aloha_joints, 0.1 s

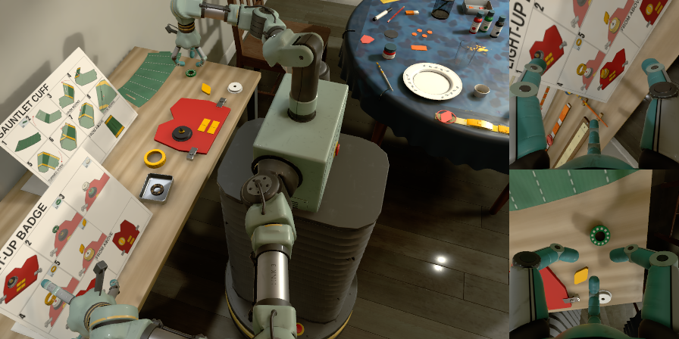R joints 81 54 -70 73 122 -122 -168, 557 -446 871, 3 0 -100, -69 -73 -2, 50, tips 0 -33 134, 28 16 134, -29 16 134. L joints 71 115 -70 114 -76 51 -147, 370 535 986, 71 -22 -66, -49 -84 -24, 142, tips 0 82 147, 71 -41 147, -71 -41 147. Torso joints 265. Base. Camera -113 730 1876, 21 -59 -78, -95 -32 -1
[1.238, 2.012, -1.219, 1.993, -1.328, 0.883, -2.573, 1.00, 0.000, 0.082, 0.147, 0.071, -0.041, 0.147, -0.071, -0.041, 0.147, 1.407, 0.949, -1.214, 1.272, 2.135, -2.128, -2.931, 0.35, 0.000, -0.033, 0.134, 0.028, 0.016, 0.134, -0.029, 0.016, 0.134, 0.265, 0.000, 0.000, 0.000]

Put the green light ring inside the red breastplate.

[1.239, 2.013, -1.221, 1.993, -1.327, 0.882, -2.574, 1.00, 0.000, 0.082, 0.147, 0.071, -0.041, 0.147, -0.071, -0.041, 0.147, 1.354, 0.918, -1.183, 1.173, 2.095, -2.119, -3.018, 0.35, 0.000, -0.032, 0.133, 0.028, 0.016, 0.133, -0.029, 0.017, 0.134, 0.266, 0.000, 0.000, 0.000]
